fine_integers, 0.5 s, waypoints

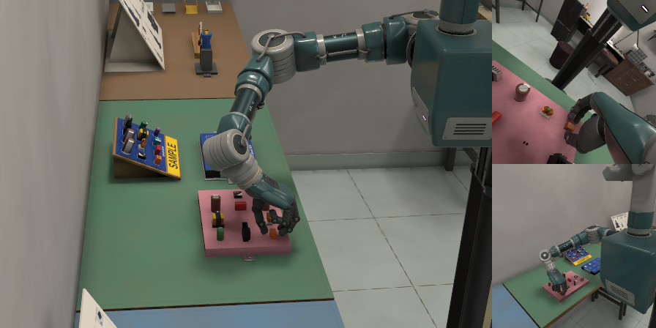R 411 83 42, 0 0 -100, -100 -6 0, 21, tips 15 29 124, 24 64 125, 6 65 125, -10 40 65, -21 39 60. Base. Camera 575 1558 954, -6 -89 -46, -100 6 3
41106,8312,4249,22844,-21548,-51,2079,1533,2863,12411,2404,6429,12476,613,6454,12483,-952,4033,6548,-2135,3936,5972,0,0,0

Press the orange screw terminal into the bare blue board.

41117,8258,3819,22857,-21548,-33,767,1544,3494,12412,2405,5869,12480,612,5691,12488,-957,4024,6505,-2118,3946,5976,-6,7,0
